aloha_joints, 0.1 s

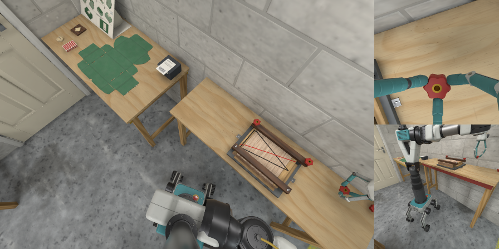R joints 82 106 -69 93 -87 94 -31, 345 -636 965, 7 -3 -100, -94 -32 -6, 30, tips 0 -20 197, 18 12 199, -18 12 198. Torso joints 288. Base. Head 20 69. Camera 103 6 1788, 34 13 -93, 34 -94 -1
[1.439, 1.855, -1.201, 1.631, -1.525, 1.645, -0.539, 0.17, 0.000, -0.020, 0.197, 0.018, 0.012, 0.199, -0.018, 0.012, 0.198, 0.288, 0.000, 0.000, 0.000, 0.342, 1.197]

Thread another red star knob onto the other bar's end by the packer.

[1.484, 1.876, -1.234, 1.725, -1.514, 1.664, -0.895, 0.29, 0.000, 0.018, 0.181, -0.032, -0.022, 0.167, 0.031, -0.020, 0.168, 0.289, 0.000, 0.000, 0.000, 0.342, 1.197]
